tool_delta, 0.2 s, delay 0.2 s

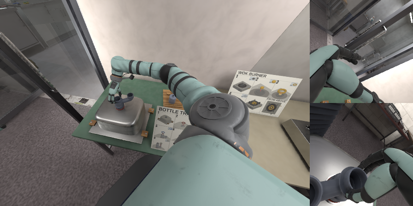R -213 487 418, 0 100 0, -42 0 -91, 41, tips 12 11 104, 18 64 105, 3 68 106. L -436 277 135, 32 -10 94, 90 -27 -33, 81, tips 13 10 103, 18 -89 104, 3 -89 105. Base. Head -46 49. Camera 709, 3 78 63, 100 -4 0

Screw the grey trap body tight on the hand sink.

R499500502501500604485t502524494i499485497m501489497 L500500500500500500500 B500500500 E500500
